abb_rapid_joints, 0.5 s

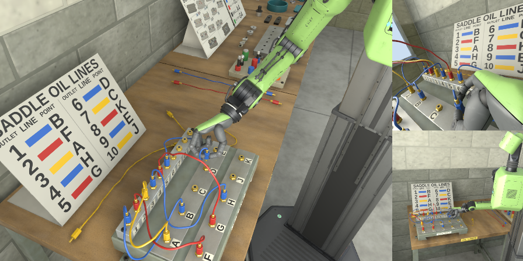R joints -26 27 116 -34 89, 425 -256 102, 54 49 -68, 67 -75 0, 2, tips 15 34 107, 21 56 108, 7 45 62, -10 43 55. Torso joints 868. Base. Camera 855 127 706, -54 -53 -65, -72 70 3
MoveAbsJ [-26.1,26.8,115.7,-33.6,89.4], vmax, fine, tool0;
g_MoveTo 1.7;
Set_thumb [15.5,34.1,106.5];
Set_index [20.9,56.5,108.0];
Set_middle [6.7,45.0,62.0];
Set_ring [-10.0,43.1,55.0];
Set_torso [868.4];
Set_base [0.0,0.0,0.0];

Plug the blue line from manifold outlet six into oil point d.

MoveAbsJ [-25.9,26.3,114.5,-32.6,88.8], vmax, fine, tool0;
g_MoveTo 0.0;
Set_thumb [18.5,44.1,101.5];
Set_index [20.9,46.5,103.0];
Set_middle [6.7,45.0,61.9];
Set_ring [-10.0,43.1,55.9];
